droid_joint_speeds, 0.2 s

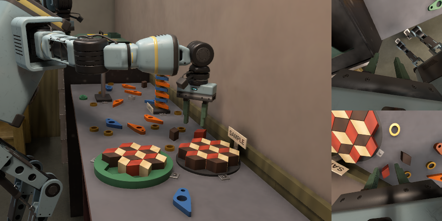R joints 123 96 -89 67 -92 93 125, 319 -763 72, 0 -1 -100, -43 90 0, 43. L joints 152 41 -92 133 120 -88 31, 326 140 200, 0 1 -100, -87 -49 -1, 43. Torso joints 353. Base. Camera -400 -1413 401, 65 70 -30, 75 -66 5

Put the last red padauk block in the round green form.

[-0.12, -0.33, -0.01, -0.27, 0.05, -0.11, 0.15, 0.61, 0.00, 0.00, 0.00, 0.01, 0.00, 0.00, 0.01, 0.61, 0.000, 0.000, 0.000, 0.00]
